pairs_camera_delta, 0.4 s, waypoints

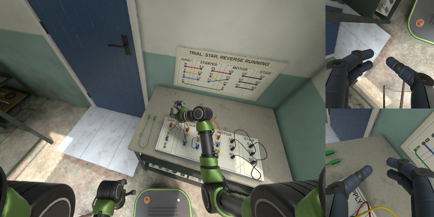R 77 -11 824, -29 -39 87, 70 -71 -9, 24, tips 0 -21 146, 12 20 147, -12 20 146. L -221 448 734, -7 20 98, 16 97 -19, 21, tips 0 20 145, 12 -19 147, -12 -19 147. Base. Head 0 53. Camera 1607, 0 -61 -80

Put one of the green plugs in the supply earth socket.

R: position x=-73 y=-26 z=+59 rotation rx=-13.3 ry=+19.7 rz=-27.1 grip=+1 thumb thumb_x=+0 thumb_y=+1 thumb_z=+0 index index_x=+0 index_y=+0 index_z=+0 middle middle_x=+0 middle_y=+0 middle_z=+0 | L: position x=+0 y=+0 z=+1 rotation rx=-0.1 ry=+0.0 rz=+0.0 grip=-1 thumb thumb_x=+0 thumb_y=+0 thumb_z=+0 index index_x=+0 index_y=+0 index_z=+0 middle middle_x=+0 middle_y=-1 middle_z=+0 | base forward=+0 left=+0 turn_left=+0.0
